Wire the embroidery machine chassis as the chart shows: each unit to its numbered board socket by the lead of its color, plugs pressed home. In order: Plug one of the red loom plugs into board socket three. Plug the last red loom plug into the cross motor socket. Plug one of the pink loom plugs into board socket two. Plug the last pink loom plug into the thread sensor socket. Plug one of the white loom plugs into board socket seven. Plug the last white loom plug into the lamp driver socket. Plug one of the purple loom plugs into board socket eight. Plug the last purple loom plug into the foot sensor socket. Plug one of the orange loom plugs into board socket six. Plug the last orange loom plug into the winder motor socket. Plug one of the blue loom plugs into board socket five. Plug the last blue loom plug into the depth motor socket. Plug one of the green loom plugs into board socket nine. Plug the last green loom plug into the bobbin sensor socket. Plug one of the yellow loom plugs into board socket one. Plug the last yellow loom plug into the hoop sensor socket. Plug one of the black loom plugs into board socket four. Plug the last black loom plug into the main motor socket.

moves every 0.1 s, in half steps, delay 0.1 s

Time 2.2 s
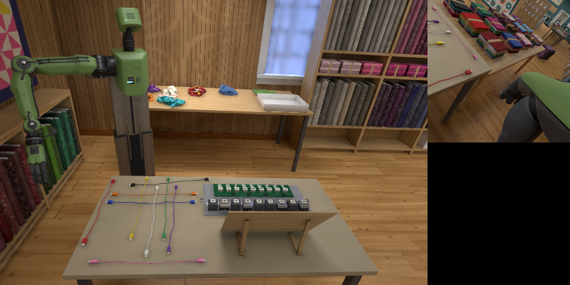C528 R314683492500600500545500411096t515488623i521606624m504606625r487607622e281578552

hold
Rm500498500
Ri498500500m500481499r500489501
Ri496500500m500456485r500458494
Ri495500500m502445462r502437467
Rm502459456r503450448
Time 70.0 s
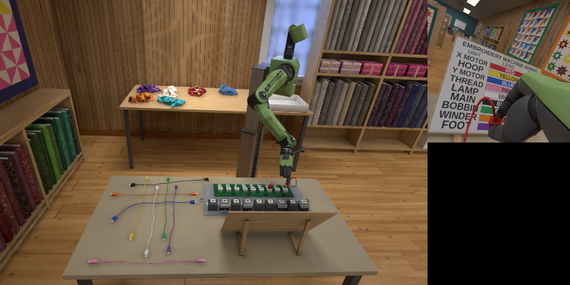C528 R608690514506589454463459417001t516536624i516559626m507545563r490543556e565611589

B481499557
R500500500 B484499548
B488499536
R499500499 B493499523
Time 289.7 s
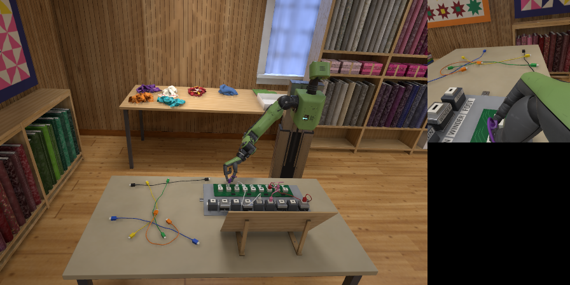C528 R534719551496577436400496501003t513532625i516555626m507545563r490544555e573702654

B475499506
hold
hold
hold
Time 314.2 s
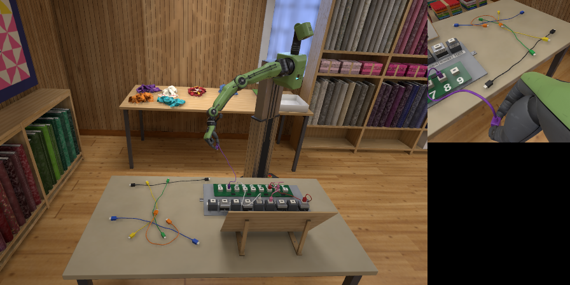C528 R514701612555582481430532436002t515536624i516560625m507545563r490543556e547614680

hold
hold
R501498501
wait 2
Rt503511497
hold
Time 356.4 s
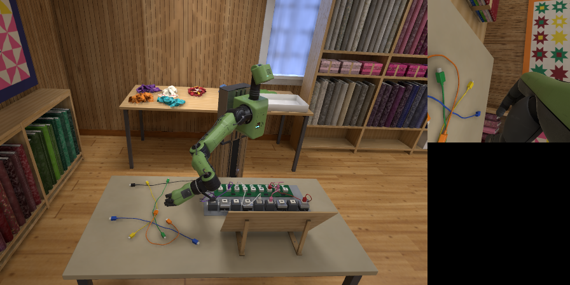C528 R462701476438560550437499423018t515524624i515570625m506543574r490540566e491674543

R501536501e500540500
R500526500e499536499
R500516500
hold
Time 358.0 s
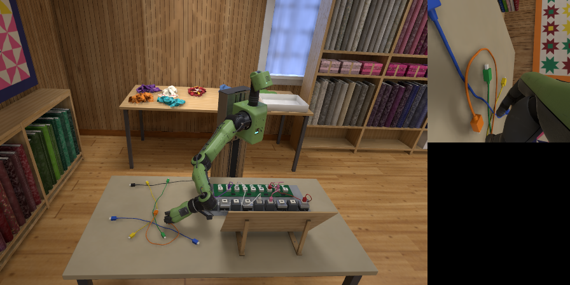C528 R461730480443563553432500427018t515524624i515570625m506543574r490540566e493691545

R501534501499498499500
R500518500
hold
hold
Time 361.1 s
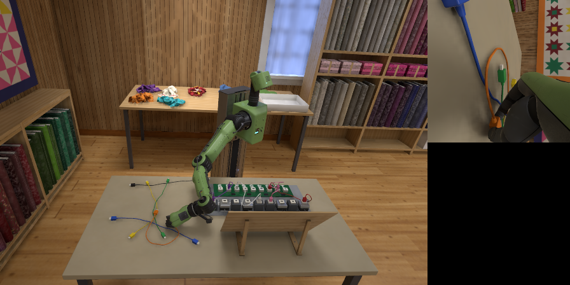C528 R460734479443564552433500426005t515534624i516562625m506545563r489542556e494693545

R487388495510494510500
R486376497508494512500
R485372495505494511500
R485372495497494514500
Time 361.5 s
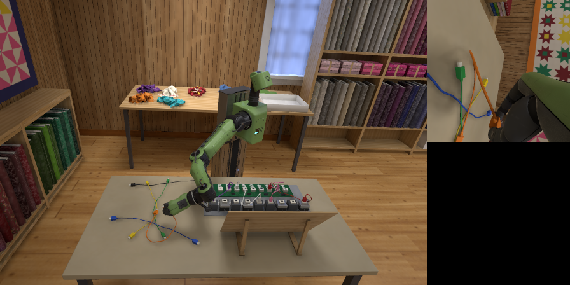C528 R458710478436556553437501423005t515534624i516562625m506545563r489542556e490683543

R485372492487494515500
R485372490480494516500
R486372488474494516500
R490372487468492516500
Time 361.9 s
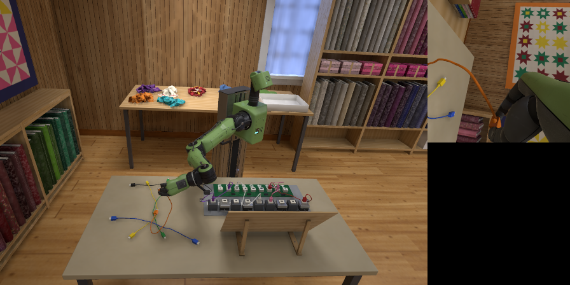C528 R454682475428553545441487420005t515534624i516562625m506545563r489542556e485670543

R496372487463490516500
R502372487460490516500
R507372490458488517500
R514370492458486517500
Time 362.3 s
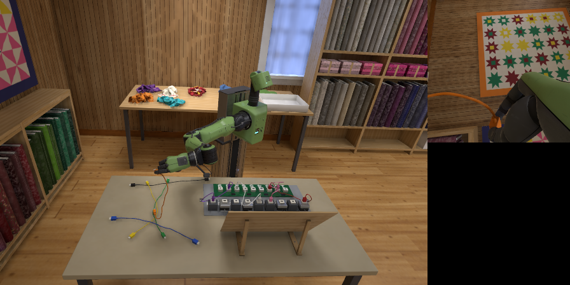C528 R452654472419554525449460424005t515534624i516562625m506545563r489542556e481657546

R519374493460484516500
R527374497460482516500
R533376500460480516500
R539378504460480516500
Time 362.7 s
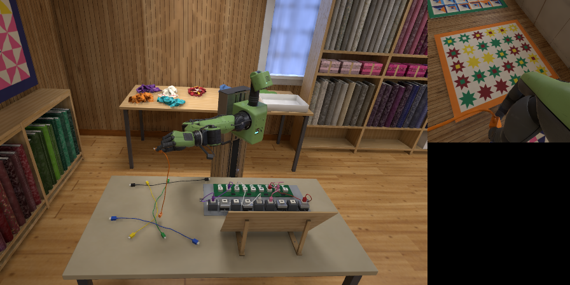C528 R456626469412547500464433436005t515534624i516561625m506545563r489542556e478643550

R546380508463478516500
R552384511464476514500
R558386514464476514500
R563394517467476515500
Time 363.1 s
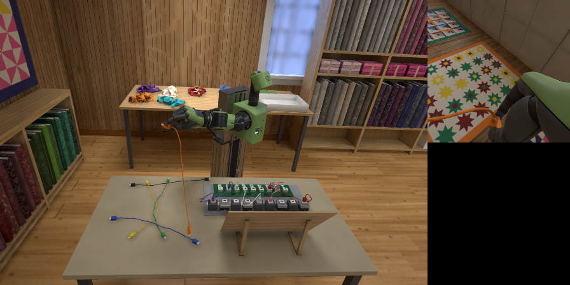C528 R466599470410534473482413454005t515534624i516561625m506545563r489542556e478630555

R565402519471474516500
R559418519477478513500
R549438517481482509500
R529468508490490507500
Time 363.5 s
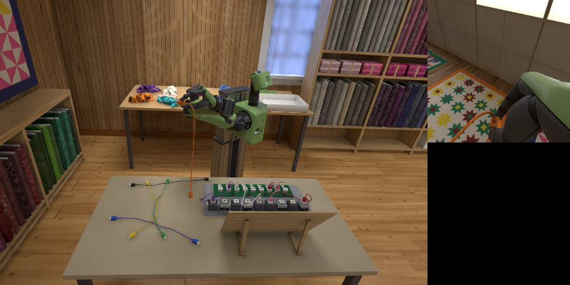C528 R479578474414516452498404472005t515533624i516561625m506545563r489542556e479618561

R510490502497496503500
Rt503511497r500501499
hold
R500498500
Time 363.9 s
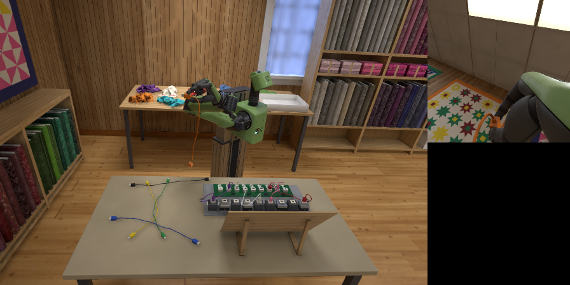C528 R483573474416512447501403476005t515533624i516561625m506545563r489543556e479616562

hold
hold
hold
hold
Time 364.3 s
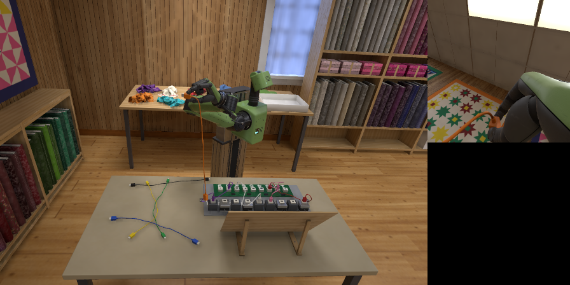C528 R483573474416512447501403476005t516533624i516561625m506545563r489543555e479615562

hold
hold
hold
hold
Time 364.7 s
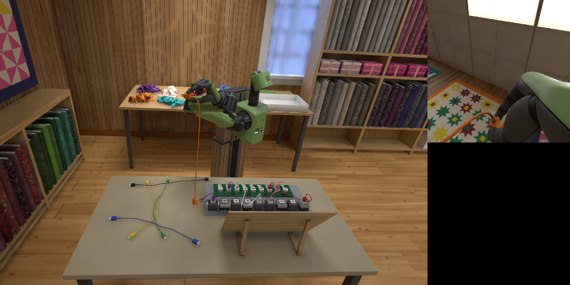C528 R483573474416512447501403476005t516533624i516561625m506545563r489543555e479615562

hold
hold
hold
hold
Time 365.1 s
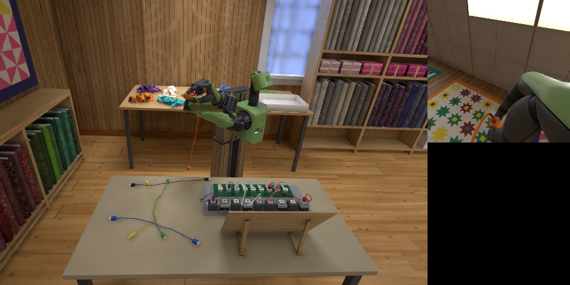C528 R483573474416512447501403476005t516533624i516561625m506545563r489543555e479615562

hold
hold
hold
hold
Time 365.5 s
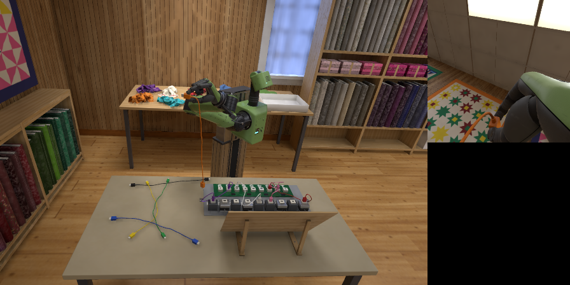C528 R483573474416512447501403476005t516533624i516561625m506545563r489543555e479615562

hold
Rt500512497 B497500499
B490500496
B482500492
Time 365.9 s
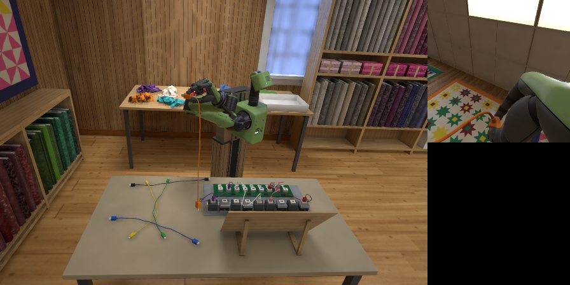C528 R482573474416512447501403476005t516533624i516561625m506545563r489543555e479615563

B473500487
B465501483
B457501480
R497498506 B450501478
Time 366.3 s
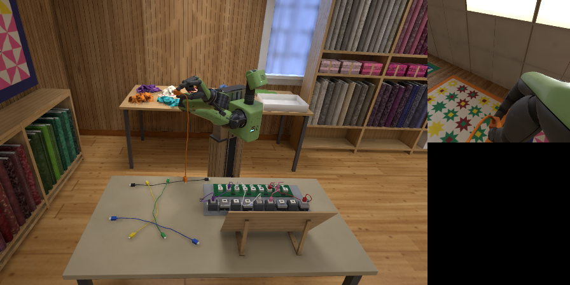C528 R469573485414512450501403476005t515533624i516561625m506545563r489543555e469615574

Rt502512496 B444501476
R497498506 B440502473
B436502471
B433502471
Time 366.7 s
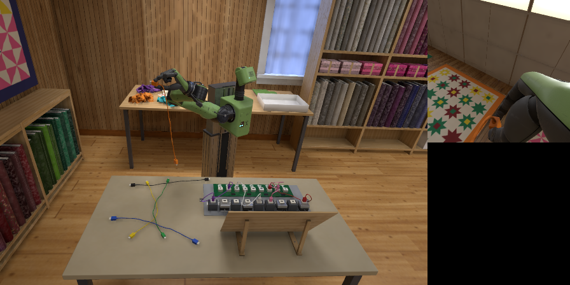C528 R442573511411512457499403476005t515533624i516561625m506545563r489543555e449615599

B431502471
B430502470
B431502471
B433502471
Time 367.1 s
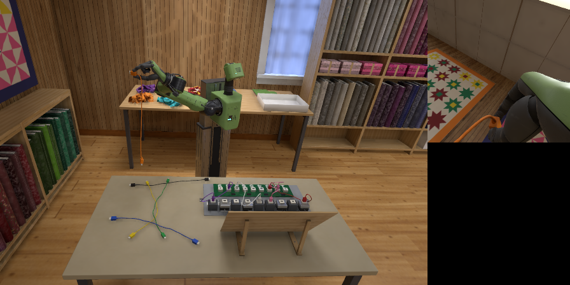C528 R411573546407512465496403476005t515533624i516561625m506545563r489543555e426616633

B435502472
B440502474
B445501477
B451501480
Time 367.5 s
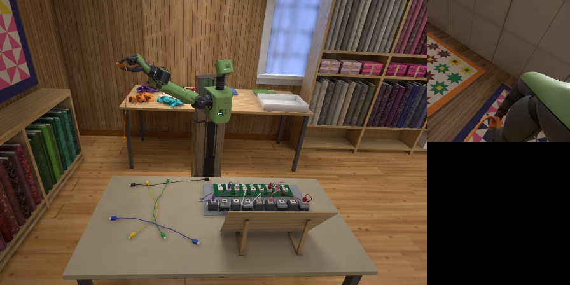C528 R385573583404512473494403477005t515533624i516561625m506545563r489543555e407616667

B457501481
B465501484
R503502497t503512496 B473501489
B481500493
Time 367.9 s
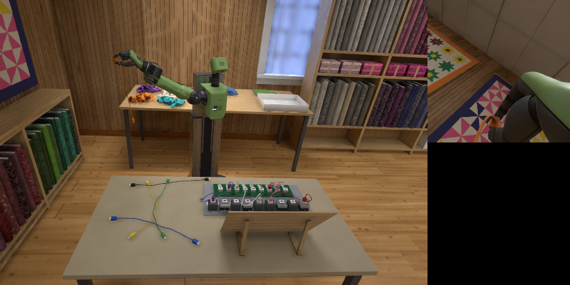C528 R369573608403512479493403477005t515533624i516561625m506545563r489543555e397616691

B490500497
B497500500
B501500506
B501500515
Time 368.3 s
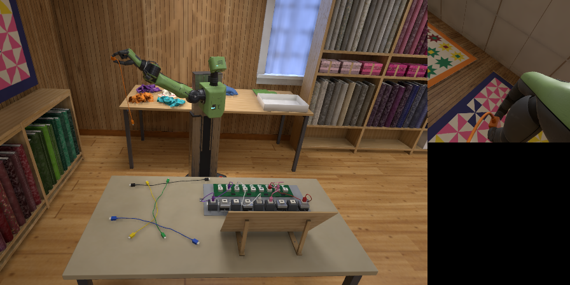C528 R366573614403512480493403477005t516533624i516561625m506545563r489543555e394616697

B500500525
R503498500 B500500534
B500500542
B500500549
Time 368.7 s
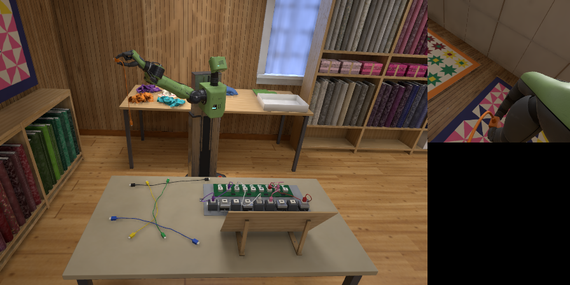C528 R376573605404512473494403477005t516533624i516561625m506545563r489543555e398615690

R504500499 B500500555
R503500500 B500500561
B500500567
B500500572
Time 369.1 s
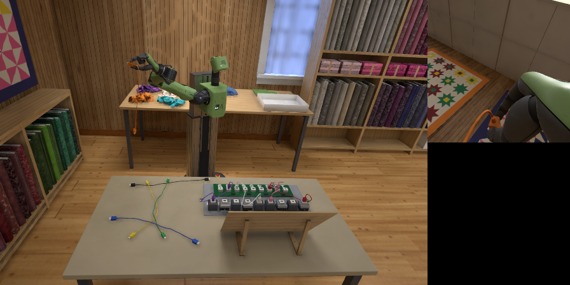C528 R402573586410512458499403476005t516533624i516561625m506545563r489543555e410615674

B500500575
B500500579
B499500580
R503498503 B499500582
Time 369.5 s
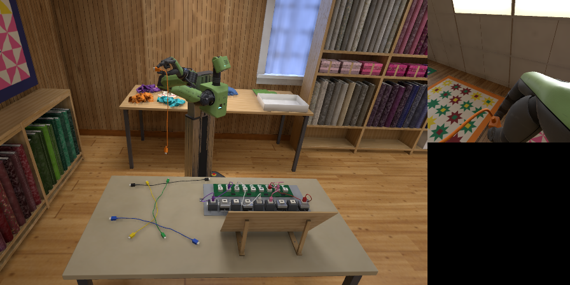C528 R442574568422512439504403476005t516533624i516561625m506545563r489543555e429615655

B500500583
B500500582
R503500500 B500500580
B500500577
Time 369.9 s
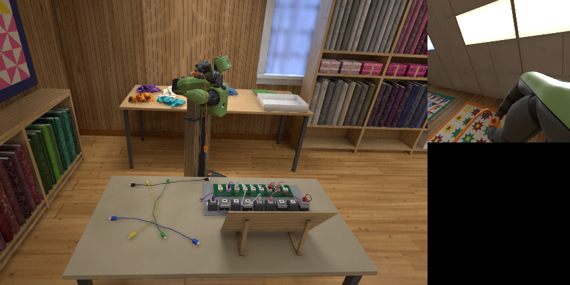C528 R488573559440512421510403478005t516533624i516561625m506545563r489543555e455615641

B500500573
B500500568
B500500563
B500500557
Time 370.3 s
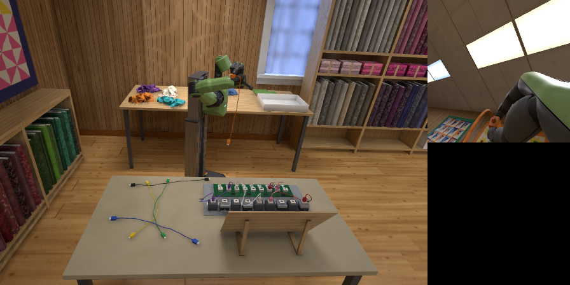C528 R531573562459512410514403481005t516533624i516561625m506545563r489543555e480615633

R497498500 B500500551
Rt500512497 B500500544
B499500535
B499500527
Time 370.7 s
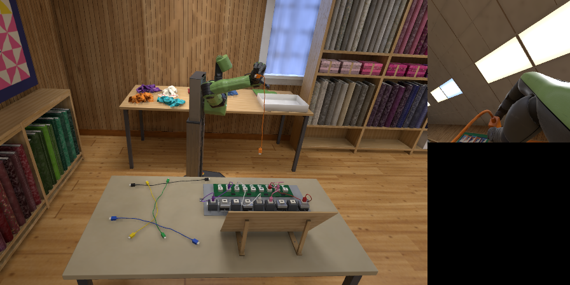C528 R561573569474512404517403483005t516533624i516561625m506545563r489543555e499615632

B500500519
R497500500 B500500511
R497500500
R497498500
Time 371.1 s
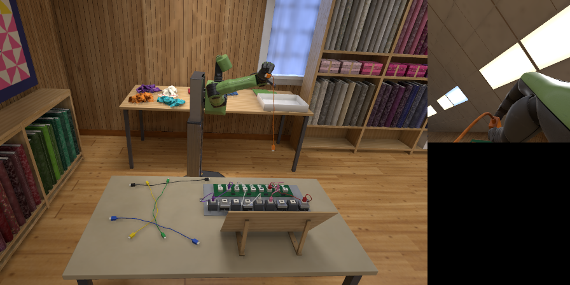C528 R571573573480512403518403484005t515533624i516561625m506545563r489543555e506615632

hold
hold
hold
hold
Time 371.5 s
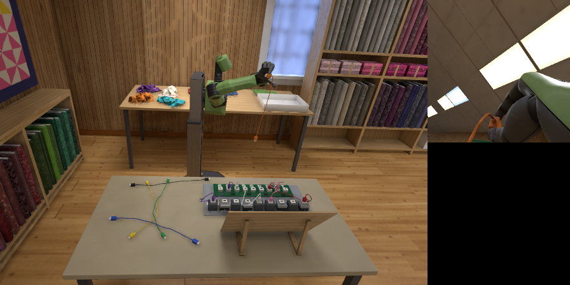C528 R571573573480512403518403484005t515533624i516561625m506545563r489543555e506615632

Rt502513496
hold
hold
hold
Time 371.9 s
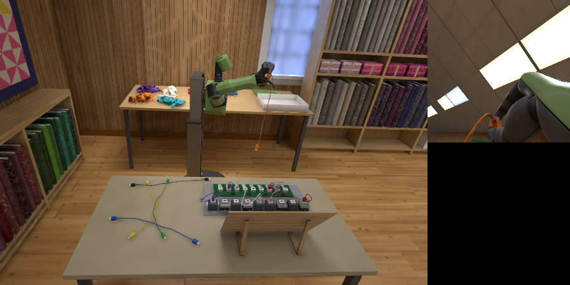C528 R571573573480512403518403484005t515533624i516561625m506545563r489543555e506615632

hold
hold
hold
hold
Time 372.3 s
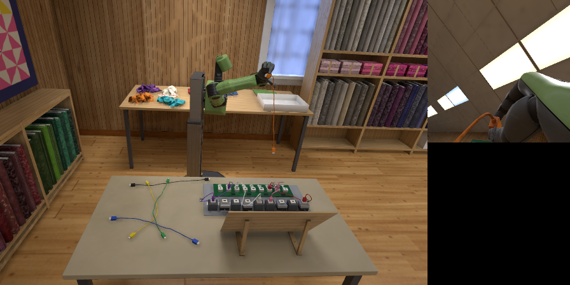C528 R571573573480512403518403484005t515533624i516561625m506545563r489543555e506615632

hold
hold
hold
hold
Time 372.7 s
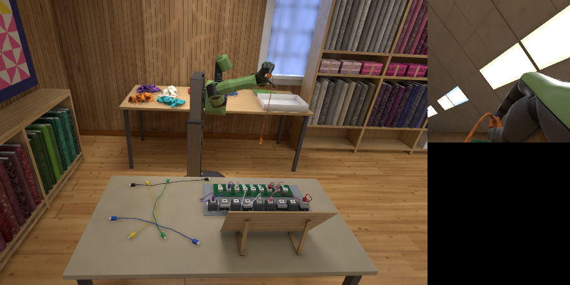C528 R571573573480512403518403484005t515533624i516561625m506545563r489543555e506615632

R500496500
R500486500e500486500
R500472503e500470500
R500460503t503513496i501490497e500460500
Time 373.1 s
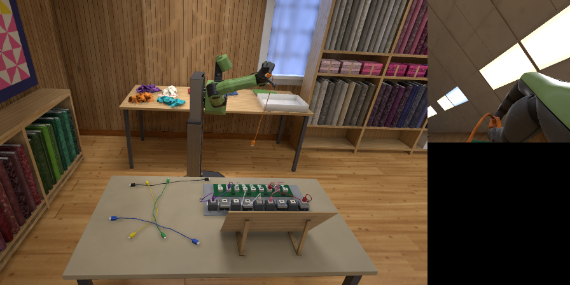C528 R571572572480512403518403485005t515533624i516561625m506545563r489543555e506614632

R500460503e500460500
R501472501e500472500
hold
hold
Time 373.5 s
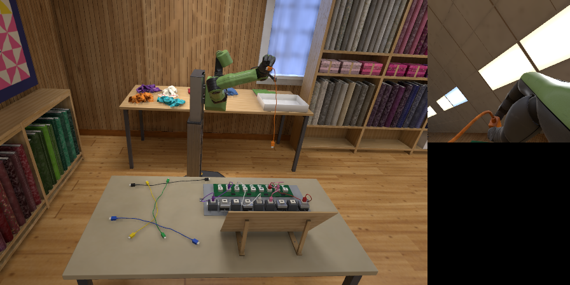C528 R571564573480512403518403484005t516533624i515561625m506545563r489543555e506607632

hold
hold
hold
R499498501
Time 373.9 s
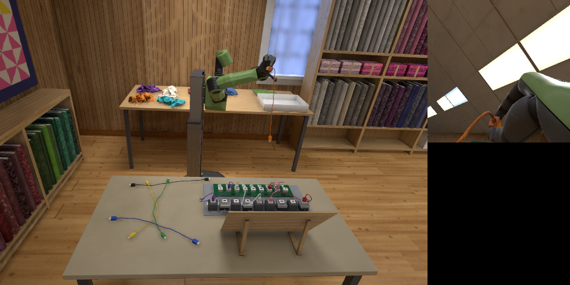C528 R571564573480512403518403484005t516533624i515561625m506545563r489543555e506607632

hold
hold
hold
hold
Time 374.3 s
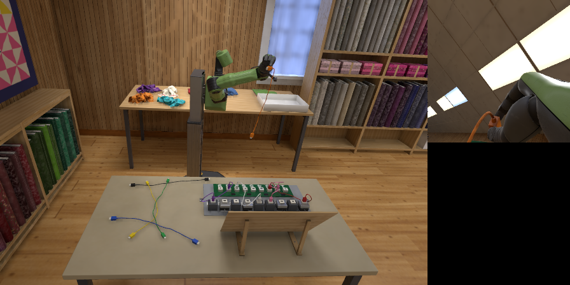C528 R571564573480512403518403484005t516533624i515561625m506545563r489543555e506607632

hold
hold
hold
hold
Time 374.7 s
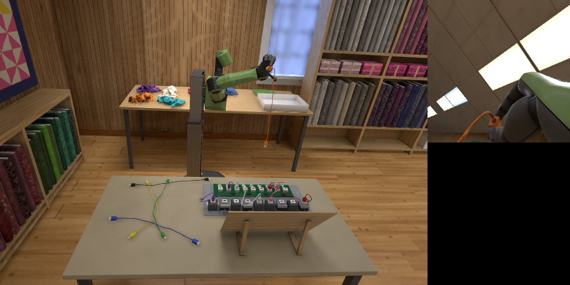C528 R571564573480512403518403484005t516533624i515561625m506545563r489543555e506607632

hold
R502496537497500500500
R502494575492498500500t501512496i502489497
R501500606490496501500
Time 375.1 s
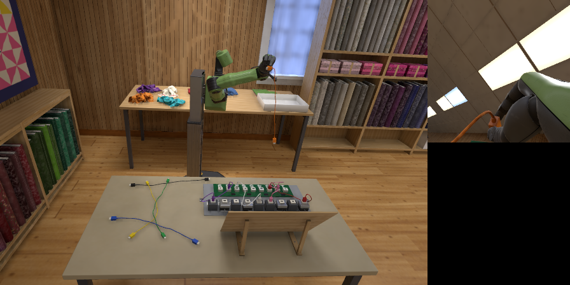C528 R571564578480510403518403486005t516533624i515561625m506545563r489543555e505605633

R498518617492494500500
R502562589504486493500
R510602548519480488500
R524624511530476483500
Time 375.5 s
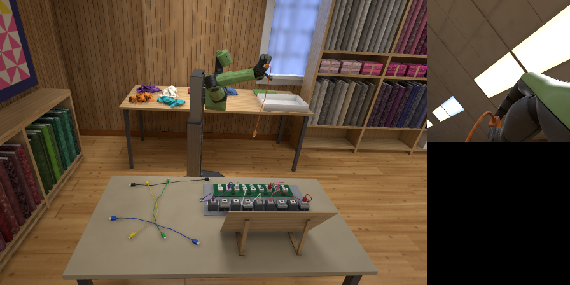C528 R572569598487508401517402490005t516534624i516562625m506545563r489543555e502606633

R534628493537476481500
R545624493539474483500
R555618500537474481500
R562614510534476484500
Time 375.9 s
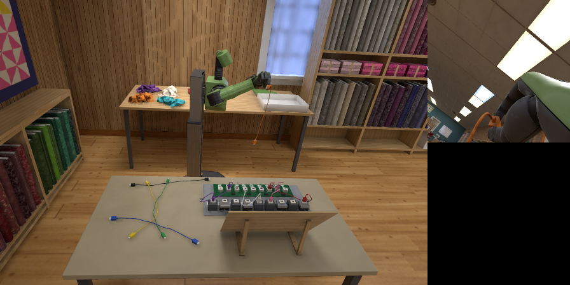C528 R580597599508532406509406468005t516534624i516562625m506545563r489543555e509628623

R566612518532476487500
R567612522529476490500
R566614526526478492500
R560616526523480495500
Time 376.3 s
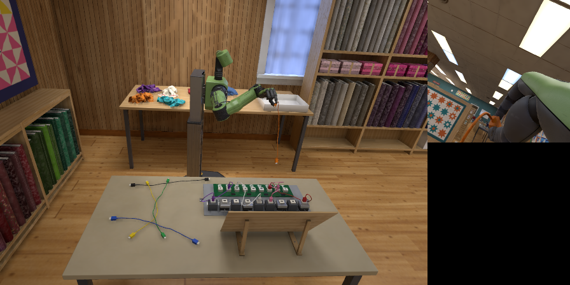C528 R595623603529552419507415448005t516534624i516562626m506545563r489543555e519648621

R553620524520480498500
R542624521517484501500
R529628511517488503500
R516626488521498499500
